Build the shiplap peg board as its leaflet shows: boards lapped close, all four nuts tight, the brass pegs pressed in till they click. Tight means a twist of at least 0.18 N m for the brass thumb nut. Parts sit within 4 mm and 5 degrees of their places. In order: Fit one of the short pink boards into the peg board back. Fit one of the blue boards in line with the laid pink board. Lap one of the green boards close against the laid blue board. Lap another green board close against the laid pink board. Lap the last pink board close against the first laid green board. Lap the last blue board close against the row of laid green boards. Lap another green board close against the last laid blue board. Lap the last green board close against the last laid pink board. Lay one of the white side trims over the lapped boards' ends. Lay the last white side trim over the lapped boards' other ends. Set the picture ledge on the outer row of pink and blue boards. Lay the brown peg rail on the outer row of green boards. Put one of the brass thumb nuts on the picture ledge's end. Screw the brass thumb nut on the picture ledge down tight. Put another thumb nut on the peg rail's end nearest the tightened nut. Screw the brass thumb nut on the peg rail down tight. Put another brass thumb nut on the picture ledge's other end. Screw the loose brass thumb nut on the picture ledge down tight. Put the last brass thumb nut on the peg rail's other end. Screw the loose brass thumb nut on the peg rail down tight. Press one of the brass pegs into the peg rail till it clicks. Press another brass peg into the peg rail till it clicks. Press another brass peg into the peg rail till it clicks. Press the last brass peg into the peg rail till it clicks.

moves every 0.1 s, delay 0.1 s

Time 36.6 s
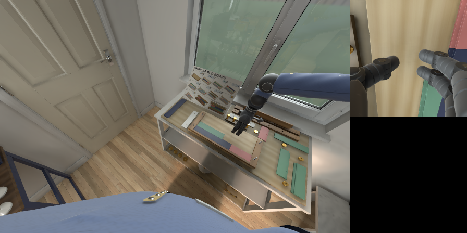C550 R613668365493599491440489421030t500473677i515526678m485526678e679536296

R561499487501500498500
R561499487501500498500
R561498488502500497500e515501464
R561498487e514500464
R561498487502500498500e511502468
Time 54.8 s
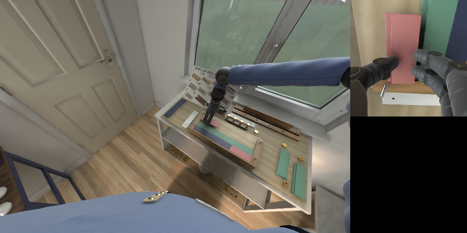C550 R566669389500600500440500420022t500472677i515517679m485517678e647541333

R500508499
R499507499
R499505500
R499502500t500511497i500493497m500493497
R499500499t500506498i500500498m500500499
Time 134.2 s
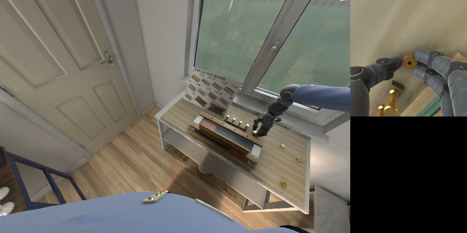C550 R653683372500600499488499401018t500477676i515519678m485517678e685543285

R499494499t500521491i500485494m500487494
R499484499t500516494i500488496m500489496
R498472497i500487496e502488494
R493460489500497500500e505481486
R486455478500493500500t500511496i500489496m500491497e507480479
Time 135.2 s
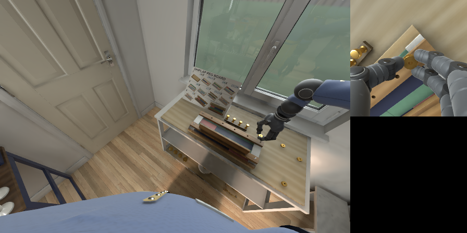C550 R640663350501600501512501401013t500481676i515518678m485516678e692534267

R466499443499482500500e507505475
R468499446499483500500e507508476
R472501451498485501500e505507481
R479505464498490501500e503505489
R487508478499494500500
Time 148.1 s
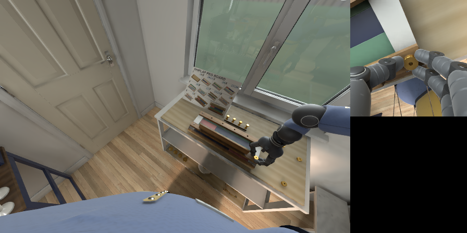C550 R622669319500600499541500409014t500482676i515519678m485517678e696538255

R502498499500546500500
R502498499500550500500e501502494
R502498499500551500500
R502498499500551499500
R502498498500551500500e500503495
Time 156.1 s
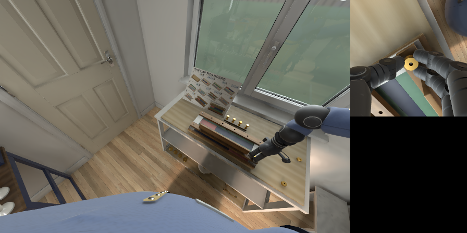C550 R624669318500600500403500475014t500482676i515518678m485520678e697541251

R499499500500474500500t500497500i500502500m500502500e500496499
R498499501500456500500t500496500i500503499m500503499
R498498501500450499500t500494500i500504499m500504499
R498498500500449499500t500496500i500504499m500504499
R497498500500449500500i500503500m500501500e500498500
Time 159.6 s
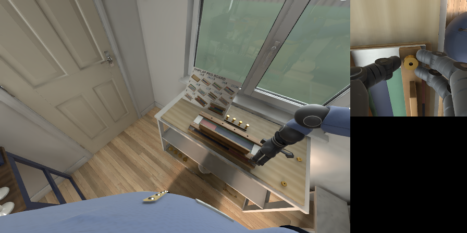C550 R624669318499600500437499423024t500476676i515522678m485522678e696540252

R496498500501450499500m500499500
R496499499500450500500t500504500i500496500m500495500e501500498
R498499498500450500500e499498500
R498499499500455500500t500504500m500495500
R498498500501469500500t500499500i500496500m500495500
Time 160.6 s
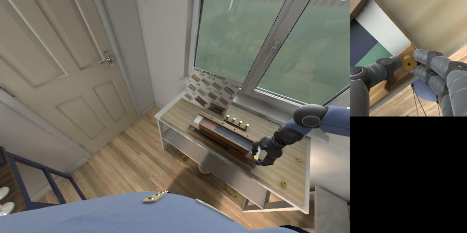C550 R623669318500600500504500400017t500478676i515517678m485519678e696539254

R500499499500550500500t500510496i500493497m500489496e501502495
R501498499500551500500t500510496
R501498499500551500500
R501498498500550500500e501503494
R501498498500550500500t500508497
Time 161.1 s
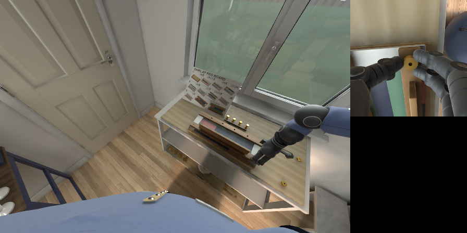C550 R624669318499600500423500436014t500481676i515517677m485518678e697540252

R500498499500540500500t500504499i500497499m500495499
R500498499500524500500t500499500i500501500m500499500
R500498500500499500500t500498500i500502500m500501500
R500498500500472499500t500497500i500503500m500502500e499499501
R499499500500455499500t500496500i500503500m500503500
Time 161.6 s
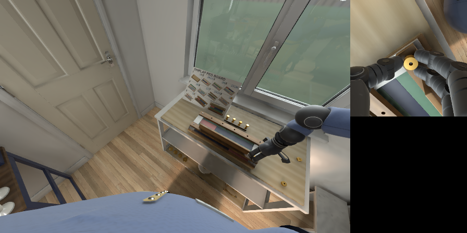C550 R624669318499600500405499470018t500479676i515519678m485521679e697541251

R498498500500450499500t500498500m500502499e499498502
R498498500500449500500m500502499
R497498501500449500500e500497501
R497499500500450499500
R496499500501450499500t500504500i500496500m500495500
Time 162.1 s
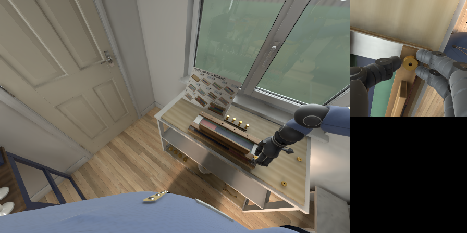C550 R623669319500600500466499406023t500477676i515521678m485524678e696540253

R496499499500450500500m500495500e501499498
R498498498500453500500i500496500e500497498
R498498499500466500500t500499500i500500501m500495500
R498499499500484500500i500501500m500495500
R499499499500512500500t500503499i500498499m500499499
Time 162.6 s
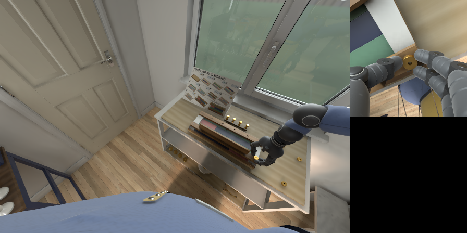C550 R623669318500600499540500408018t500478676i515519678m485518678e696538254

R500498500500537500500t500508498i500494498m500498499
R501498500500549500500t500510497i500493498m500496498e501502495
R501499500500550500500t500510497i500493498m500494498
R501499499500550500500t500510496i500493497m500492497
R501498498500550500500e502503492
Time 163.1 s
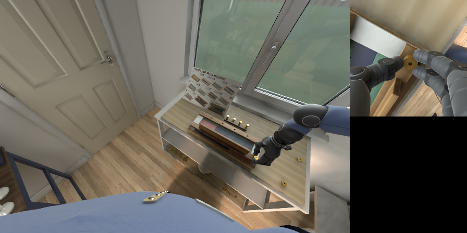C550 R623669319500600500472500404015t500481676i515517678m485518678e696539254

R501498498500550500500i500492497
R501499498500550500500i500493498
R501499498500550500500m500491497e500502496
R501498498500543500500t500505498i500496499m500495498
R500498498499528500500t500501500i500499500m500499500
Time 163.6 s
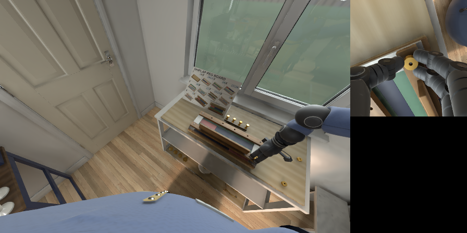C550 R624668318500600500407500463014t500482675i515517678m485519678e697540251

R500499499499505500500t500498500i500501500m500501500
R499499500500477499500t500497500i500502500m500502500
R499499500501457499500t500496500i500503499m500503499e499500501
R498498500500450499500
R498498501500449500500e499497502
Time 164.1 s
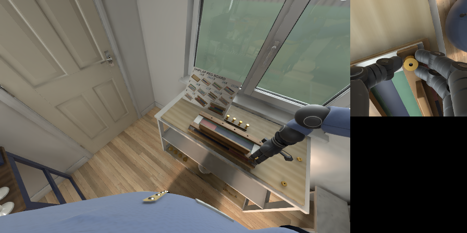C550 R624669318500600500419500441021t500478676i515520678m485523678e696540252

R497499501500449500500m500501500
R497498500501450500500t500499500i500502500
R496498499501450500500t500503501i500497501m500496501e499499500
R497498499500450499500i500497501e500498501
R497498500500451499500
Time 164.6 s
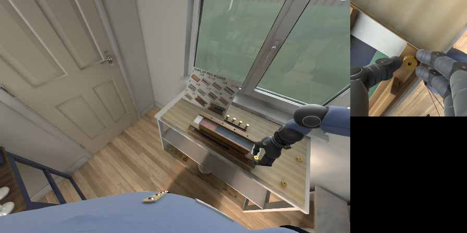C550 R623669318500600500498500400022t500478676i515521678m485522678e696539253

R497499499500463500500t500499500i500495500m500494500e500500499
R498499499500478500500i500499500m500494500
R499498499500490500500m500494500
Rt500504499i500498499m500498499
Rt500508498i500494498m500496498
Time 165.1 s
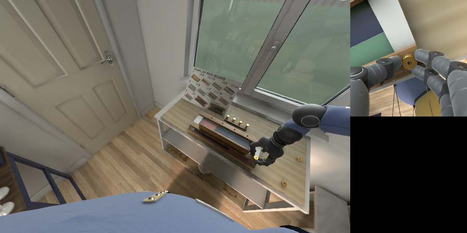C550 R623669318500600499544499410018t500477677i515519678m485516679e696538255

Rt500510497i500493498m500494497
R499499500501502500500i500493498
R499499500501517500500i500493498m500493497
R500498500500536500500t500508497
R501498500500547500500t500509497i500492497m500492497e500502497
R501499500500550500500t500510496m500491497
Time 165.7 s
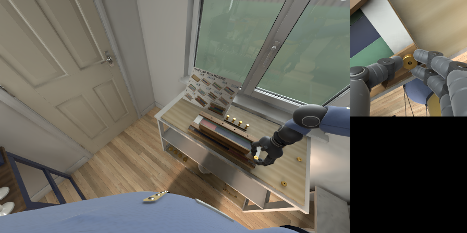C550 R623669319500600500520500402015t500480676i515517678m485516678e696539254

R501498499500550500500t500511496i500491497m500490496e502502493
R502498499500550500500
R502499499500550500500t500511496e501501495
R502499498500551500500
R501498498500551500500
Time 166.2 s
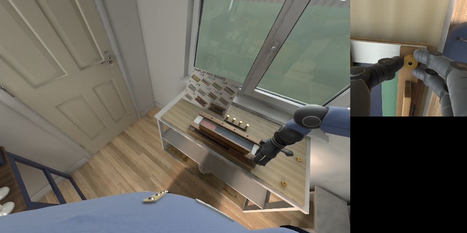C550 R623669318500600500435500424014t500481676i515517678m485517678e696540253

R501499497499546500500t500507498i500493498m500493498
R501499498499531500500t500502499i500498499m500498499e501502496
R501499498500510500500t500499500i500501500m500501500
R500498499500482499500t500497500i500502500m500502500
R499498500500460499500t500496500i500503500m500502500e500498501
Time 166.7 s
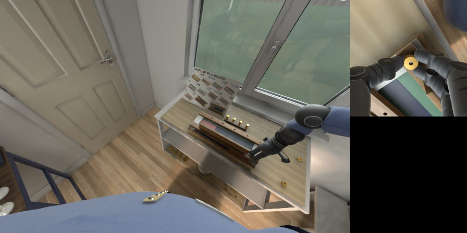C550 R624669318499600500403499478016t500480676i515519679m485519679e697540251

R498499500500450499500t500495500i500505499m500505499
R498499500500448500500e500498500
R497499499500449500500m500504499
R497498500501449500500i500501500m500501500e499499500
R496499499500450499500t500504500i500496500m500496500
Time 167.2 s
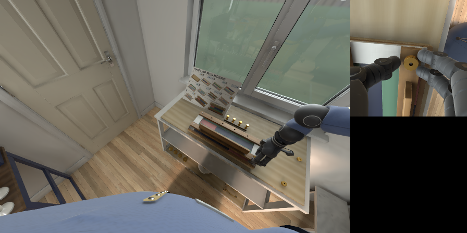C550 R624669319500600500450499413027t500475676i515524678m485525678e696540253

R497498499500450499500e500498501
R497498499500450500500t500504500i500496500m500495500
R498498499501460500500t500504500i500496500m500495500
R498499499501476500500t500499500i500496500m500495500
R499499499500501500500i500496500m500495500e501499497
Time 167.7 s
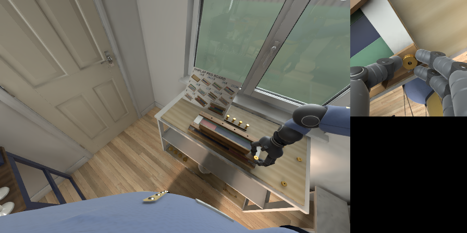C550 R623669318500600500534500406019t500479677i515520678m485520678e696539254

R500499500500528500500i500499500m500500499e500500498
R500498500500545500500t500506498i500499499m500498499
R500498500500550500500t500511497i500495498m500494497e502503494
R501498500500551500500t500513496i500492497m500490497
R501499499500550500500
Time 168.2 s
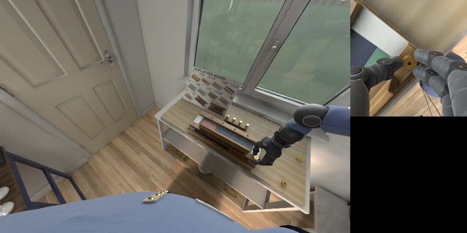C550 R623668318500600500488500401016t500479676i515517677m485518678e696539253

R501499498500550500500i500492497e501504494
R501499498500550500500
R501499498500550500500m500490496e501501495
R501499498500548500500t500507497i500495498m500492497
R500499498500534500500t500502499i500498499m500497499
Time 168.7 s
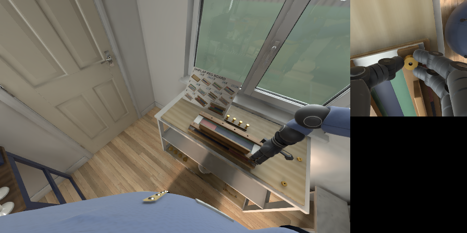C550 R624669318500600500414500449014t500481676i515517677m485519678e697540252

R500499499500516500500t500499500i500501500m500501500
R500499500500488500500t500498500i500502500m500502500
R499499500500463500500t500496500i500503500m500503500e500498499
R498499500500451499500t500496500i500503500m500503500
R497498501500449499500
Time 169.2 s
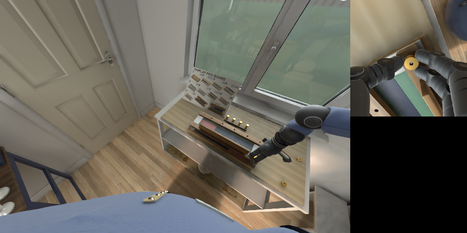C550 R624669318499600500410499456019t500479676i515520678m485522678e697541251

R497498500500449499500e500498501
R497498500500450500500t500499500i500502500m500501500
R497498500500450500500t500501501i500498501m500497500
R497499499500450500500t500503501i500496501m500494500e499499501
R497499499501450500500t500504501
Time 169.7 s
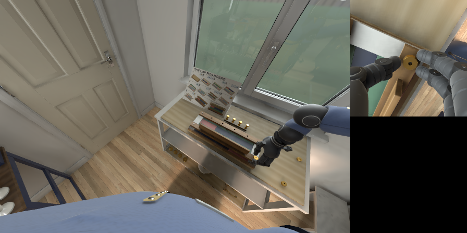C550 R623669319500600500481500402025t500476676i515522678m485523678e696540253

R497498499501457500500t500505500i500494500m500494500
R498498499500472499500t500501500i500494500m500494500
R499498499500496499500t500502499i500498499m500499499e500499500
R500499500500524500500t500507498i500496498m500497499e500500498
R500499500500543501500t500512496i500493497m500494497
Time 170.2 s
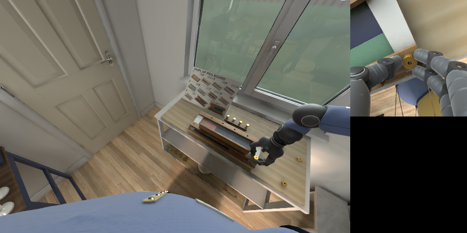C550 R622669318500600500538500408017t500478677i515518679m485517679e696538255

R501499500500549500500t500514494i500491496m500491496e503504492
R501498499500550500500t500513495m500490496
R501498499500550500500i500491497m500489496e501501495
R501498498500550500500
R501498498500550500500
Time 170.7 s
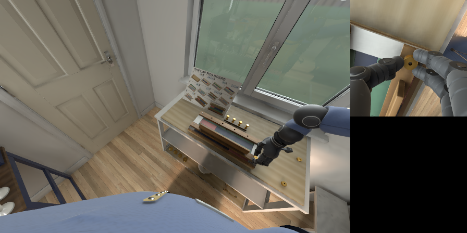C550 R623669318500600500456500410014t500481676i515516678m485518678e696540253

R501498498500550500500e501502494
R501498498500549500500t500510496i500492497m500490496
R500498498500538500500t500504499i500497499m500496499
R500499498499521500500t500499500i500500499m500500499
R500498499500493499500t500498500i500502500m500501500
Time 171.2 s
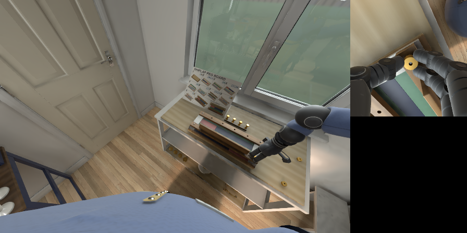C550 R624669318499600500404500474014t500481676i515517678m485519678e697541251

R499498500500467499500t500496500i500503500m500502500e500499500
R498498501500452499500t500495500i500503500m500503500
R498498501500449500500t500495500i500505500m500504500e500498500
R498499500500449500500t500497500m500504499
R497499500500450500500m500502500e500497501
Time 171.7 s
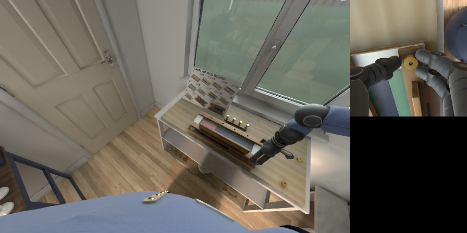C550 R624668318500600500430500429024t500476677i515522678m485523679e696540252

R497499499500450499500t500501500i500498500m500499500
R497498500501450499500t500505500i500494500m500495500
R497498499501450500500m500494500e500501497
R497498499500455500500t500505500i500494500m500494500
R498498499500469500500t500502500i500494500m500495500
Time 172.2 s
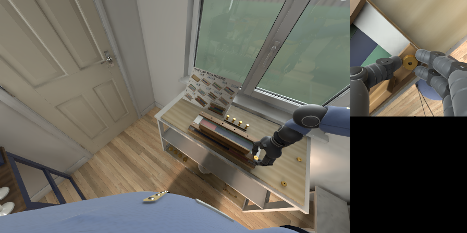C550 R623669318500600500514500401020t500478677i515520679m485521678e696539254

R498499499500483500500t500500499i500498500m500494500
Rt500503499i500497499m500498499
Rt500508497i500495497m500496498
Rt500513496i500491496m500494497
Rt500513495i500490496m500492497
R499498500500506500500
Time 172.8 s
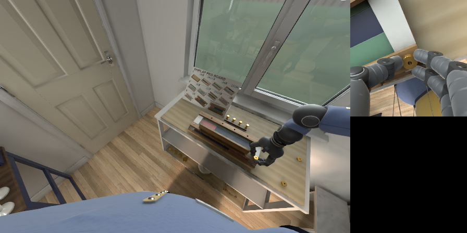C550 R622669318500600500543500410015t500480676i515517678m485517678e696539254

R500498500500523500500e501499496
R500498500500540500500
R501498499500548500500
R501498499500549500500e502502493
R501498499500549500500
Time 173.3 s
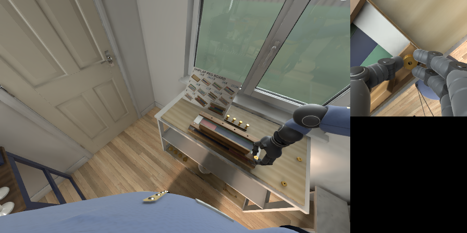C550 R623669318500600500496500400014t500480676i515517678m485517678e696539253

R501498499500549500500
R501499499500549500500e501502495
R501498498499549500500
R501498498499549500500t500510496i500491497
R501499498500540500500t500505499i500496499m500496499
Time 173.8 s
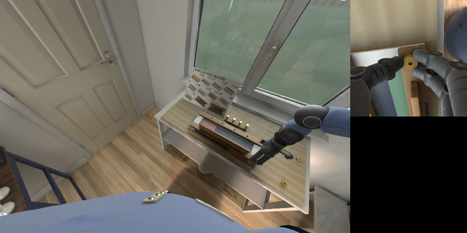C550 R624669318499600500420499441014t500481676i515517678m485518678e697540252

R501498498500525499500t500499500i500499500m500499500
R500498499500499499500t500498500i500501500m500501500e500499499
R499499500500472499500t500496500i500502499m500502499e499497502
R499499500500456499500t500496500i500503499m500503499
R498498500500451500500t500496500i500503499m500504499e500497500
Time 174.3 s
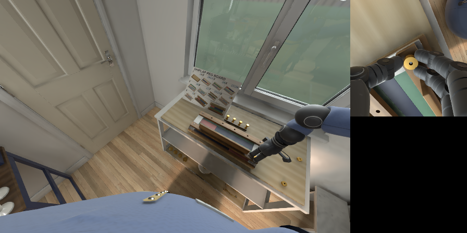C550 R624668318500600500409500459018t500479676i515519679m485520678e697540252

R498498500500450500500t500498500i500503500m500503500
R497498500500451499500i500503500
R497499499500451499500e500499501
R497499500500451500500t500504500i500495500m500495500
R497498500500451500500i500495500
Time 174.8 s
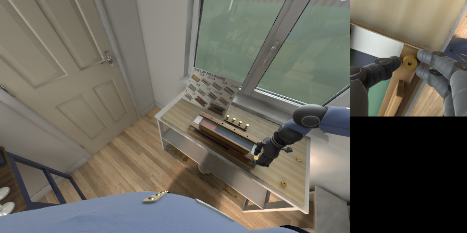C550 R623669318500600500475500403026t500475676i515524678m485524678e696539254

R497498499501453500500i500495500m500495500e500501497
R498499499501466500500t500504500i500495500m500495500
R498499499500484500500t500499500i500495500m500495500
R499498499500512500500t500499500i500499500m500499500
R500499500500536500500t500504498i500497498m500497498e501501496
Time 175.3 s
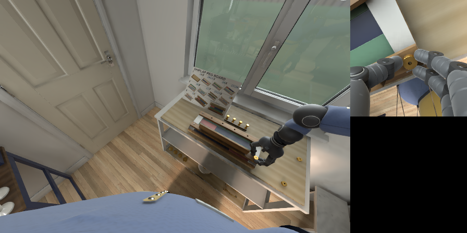C550 R623669318500600500540500408017t500479677i515518679m485518678e696539254

R500499500500547500500t500510496i500495497m500495497
R500498500500549500500t500513496i500493497m500491497
R501498500500549500500m500491497e502503493
R501498499500549500500t500510497
R500498498500549500500i500493497m500490496
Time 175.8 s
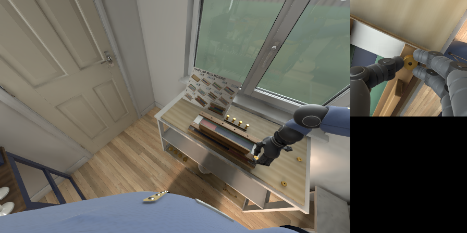C550 R623669318500600500464500407014t500481676i515517678m485519678e696539253

R500499498500549500500t500508497i500492497e501502495
R501499498500549500500
R501498499500542500500t500505498i500496499m500494498
R501498499500528500500t500501500i500499500m500499500
R500498499500505500500t500498500i500501500m500501500
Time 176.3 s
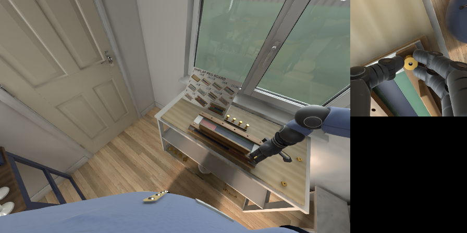C550 R624669318500600500406500466014t500481676i515517678m485519678e697541251

R499499500500478500500t500497500i500502500m500502500e500497499
R499499501500459499500t500496500i500503500m500503500
R498498501500452499500t500496500i500503500
R497498500500450499500t500498500i500502499m500503499e500498501
R497498500500450500500t500499500i500502499
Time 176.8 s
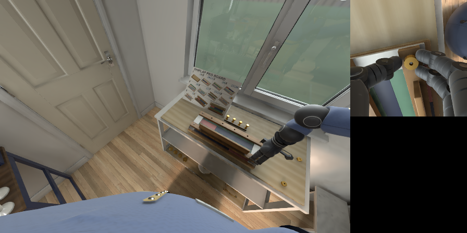C550 R624669318500600500426500433022t500477676i515521678m485523679e696540252

R497498500500451500500t500499500i500502500m500501500
R497499499500452500500t500504500i500496500m500496500e500500499
R497499499500451499500i500497500
R497498499500451499500i500496500m500495500
R497498499500463500500t500498500i500496500m500495500e501500497
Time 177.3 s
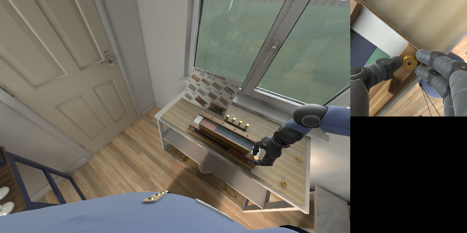C550 R623669318500600500507500400020t500478676i515520678m485522678e696539254

R498499499500480500500m500495500
R499499499500506500500i500501500m500495500
R500498500500532500500m500499500e502503494
R501498500501546500500t500504499i500498499m500498499
R501499500500549500500t500508497i500493498m500495497e501503495
